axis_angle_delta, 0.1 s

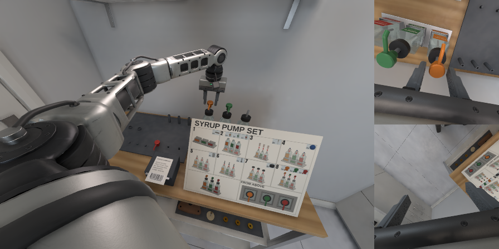R 371 -284 432, 0 0 -100, 0 100 0, 110. L 567 357 239, 10 5 -99, -47 88 0, 42. Base. Head 44 40. Camera 101 60 543, 55 54 -64, 70 -71 0

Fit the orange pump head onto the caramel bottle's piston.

right position: 0.0 0.0 0.0
left position: 0.1 0.0 0.1; rotation: 0.48 -0.86 -0.17 3.0
base: 0.0 0.0 0.0
head: -0.2 0.0
